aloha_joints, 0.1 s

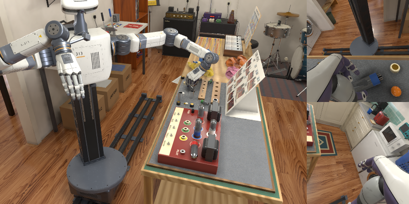R joints 107 45 -72 111 78 -98 62, 524 -166 337, 0 0 -100, 100 0 0, 96, tips 15 -12 123, 21 106 124, 4 106 125, -13 107 122, -28 104 102. L joints 76 94 -88 78 112 -104 -115, 280 613 62, -21 19 -96, 26 96 14, 25, tips 15 -19 124, 15 -75 126, 6 -43 74, -10 -41 65, -21 -39 60. Torso joints 703. Base. Camera 1399 -341 788, -74 44 -51, 50 86 2
[1.320, 1.638, -1.536, 1.364, 1.961, -1.819, -2.009, 0.26, 0.015, -0.019, 0.124, 0.015, -0.075, 0.126, 0.006, -0.043, 0.074, -0.010, -0.041, 0.065, -0.021, -0.039, 0.060, 1.861, 0.790, -1.259, 1.929, 1.356, -1.706, 1.085, 1.00, 0.015, -0.012, 0.123, 0.021, 0.106, 0.124, 0.004, 0.106, 0.125, -0.013, 0.107, 0.122, -0.028, 0.104, 0.102, 0.703, 0.000, 0.000, 0.000]

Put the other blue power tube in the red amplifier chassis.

[1.314, 1.632, -1.541, 1.362, 1.957, -1.814, -2.017, 0.25, 0.015, -0.019, 0.124, 0.015, -0.074, 0.126, 0.006, -0.043, 0.074, -0.010, -0.041, 0.066, -0.021, -0.039, 0.060, 1.861, 0.790, -1.259, 1.928, 1.356, -1.706, 1.085, 1.00, 0.015, -0.012, 0.123, 0.021, 0.106, 0.124, 0.004, 0.106, 0.125, -0.013, 0.107, 0.122, -0.028, 0.104, 0.102, 0.703, 0.000, 0.000, 0.000]
